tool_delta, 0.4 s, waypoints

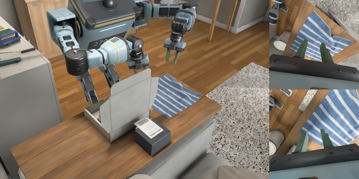R 56 761 1101, 21 97 8, 98 -21 4, 38. L 231 726 1206, -11 98 -19, 87 1 -49, 38. Base. Camera 866, 2 62 79, 100 -3 0

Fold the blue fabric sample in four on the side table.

R524518486504492469500 L443551485492502446500 B500500500
